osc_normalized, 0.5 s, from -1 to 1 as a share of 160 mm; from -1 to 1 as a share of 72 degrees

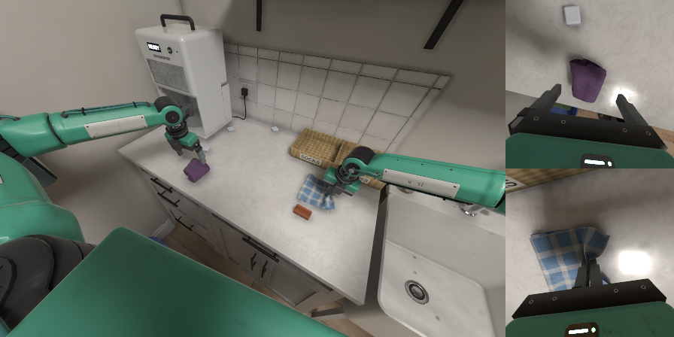R 611 -98 17, 11 12 -99, -14 -98 -13, 4. L 514 454 108, 11 -2 -99, -6 -100 1, 108. Base. Head 22 46. Camera 130 32 576, 64 26 -72, 37 -93 0

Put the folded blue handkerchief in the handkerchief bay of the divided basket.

[0.003, 0.031, 0.162, -0.066, 0.009, 0.000, 1.00, -0.001, -0.003, 0.002, 0.000, 0.000, 0.000, -0.96, 0.000, 0.000, 0.000, 0.000, 0.000]
